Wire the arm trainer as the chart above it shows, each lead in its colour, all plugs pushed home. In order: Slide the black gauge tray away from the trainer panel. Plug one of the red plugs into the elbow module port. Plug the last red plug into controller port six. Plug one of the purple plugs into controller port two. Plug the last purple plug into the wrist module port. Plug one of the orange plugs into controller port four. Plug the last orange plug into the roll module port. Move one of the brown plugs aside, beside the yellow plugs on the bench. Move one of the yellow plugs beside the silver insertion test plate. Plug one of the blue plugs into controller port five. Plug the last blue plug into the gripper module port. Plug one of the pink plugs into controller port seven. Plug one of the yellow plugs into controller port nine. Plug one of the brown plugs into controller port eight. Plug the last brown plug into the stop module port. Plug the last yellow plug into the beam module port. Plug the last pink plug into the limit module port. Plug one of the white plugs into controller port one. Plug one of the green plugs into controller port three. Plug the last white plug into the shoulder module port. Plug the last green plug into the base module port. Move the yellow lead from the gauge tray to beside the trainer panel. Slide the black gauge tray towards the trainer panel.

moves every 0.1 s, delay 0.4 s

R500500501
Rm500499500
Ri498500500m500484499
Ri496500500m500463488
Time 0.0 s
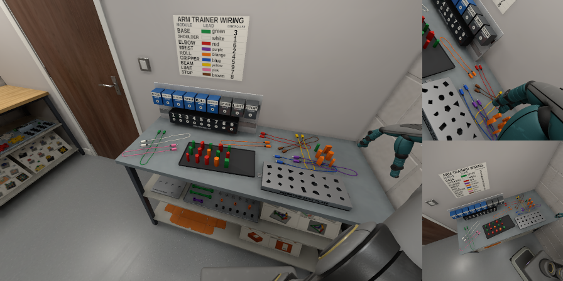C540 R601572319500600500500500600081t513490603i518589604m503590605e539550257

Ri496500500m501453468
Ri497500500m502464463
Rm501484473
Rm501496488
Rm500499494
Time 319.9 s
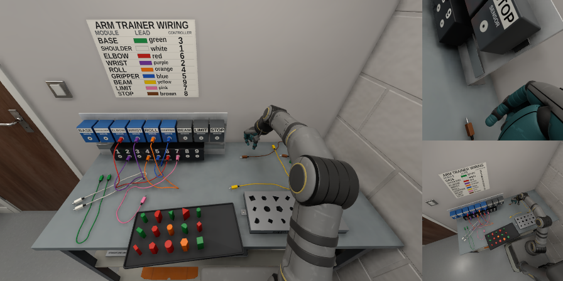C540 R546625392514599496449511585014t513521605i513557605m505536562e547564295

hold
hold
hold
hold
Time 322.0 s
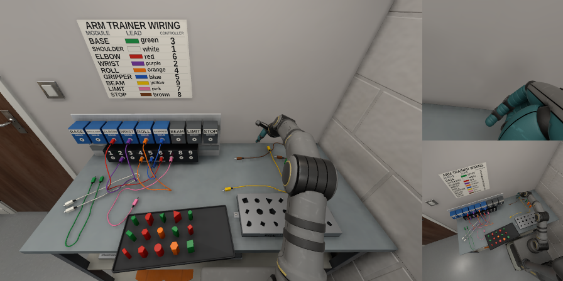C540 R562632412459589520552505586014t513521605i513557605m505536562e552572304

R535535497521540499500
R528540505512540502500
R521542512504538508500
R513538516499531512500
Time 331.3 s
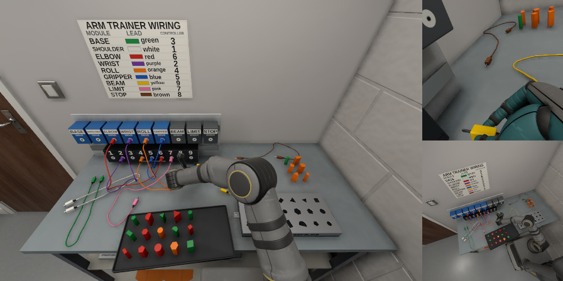C540 R483652383481557580597524505002t514529604i513550606m506538554e522575306

Rt501506499i501493498
Rt501506498m499500500
Rm500500501
hold
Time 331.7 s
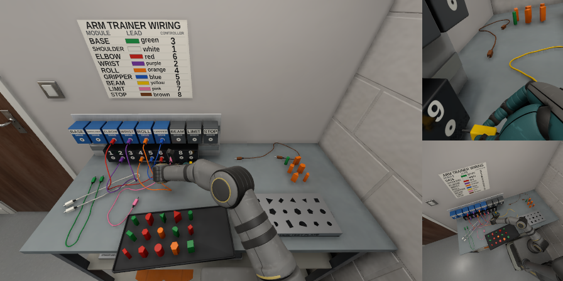C540 R476653389488558581597524497002t514529604i513550606m506538554e513587310

hold
hold
R502499501
hold
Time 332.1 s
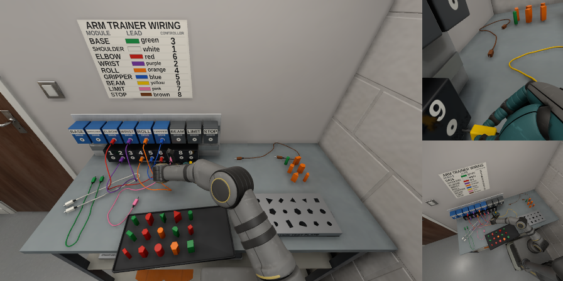C540 R476653389488557581597524497002t514529604i513550606m505538554e513587310

hold
hold
R501499500
hold
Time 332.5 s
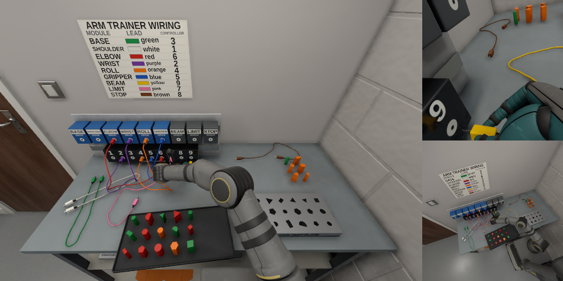C540 R476653389488557581597524497002t514529604i513550606m506538554e513587310

hold
hold
hold
hold
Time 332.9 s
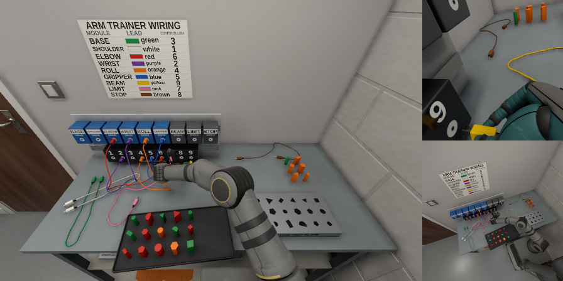C540 R476653389488557581597524497002t514529604i513550606m506538554e513587310

hold
hold
hold
hold
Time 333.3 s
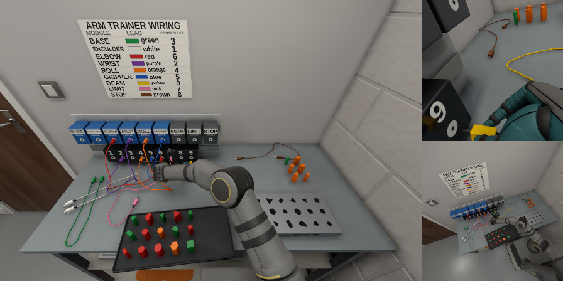C540 R476653389488557581597524497002t514529604i513550606m506538554e513587310

hold
hold
hold
hold
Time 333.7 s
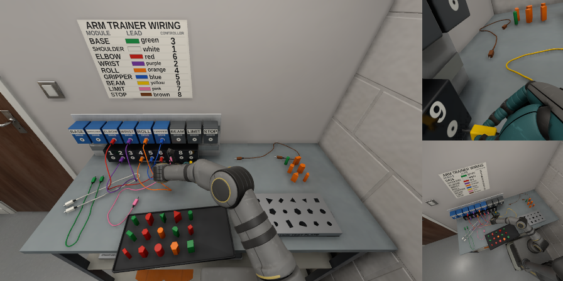C540 R476653389488557581597524497002t514529604i513550606m506538554e513587310

hold
hold
hold
hold
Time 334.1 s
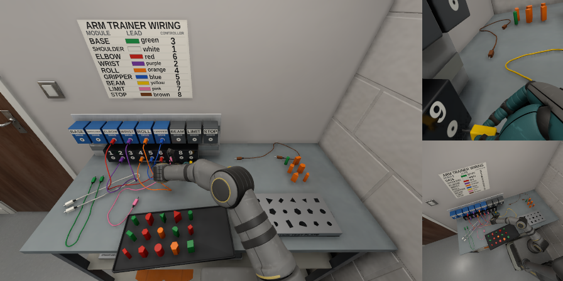C540 R476653389488557581597524497002t514529604i513550606m506538554e513587310

hold
hold
hold
hold
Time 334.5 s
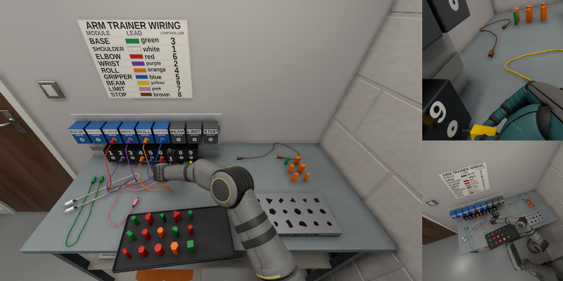C540 R476653389488557581597524497002t514529604i513550606m506538554e513587310

hold
hold
hold
hold
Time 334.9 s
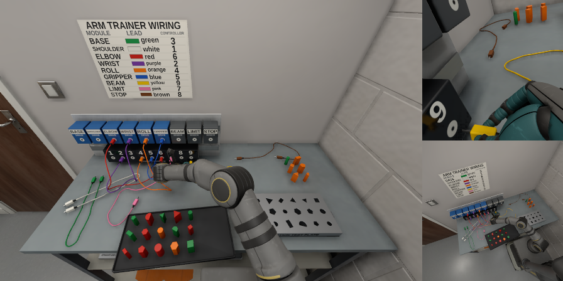C540 R476653389488557581597524497002t514529604i513550606m506538554e513587310

hold
hold
hold
hold
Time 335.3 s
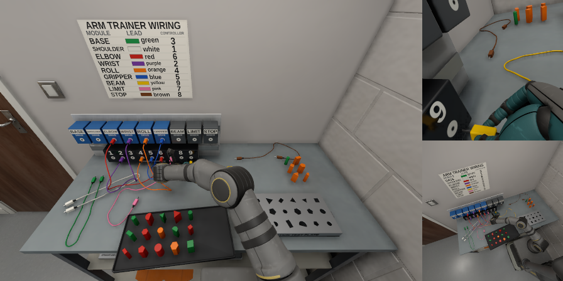C540 R476653389488557581597524497002t514529604i513550606m506538554e513587310

hold
hold
hold
hold
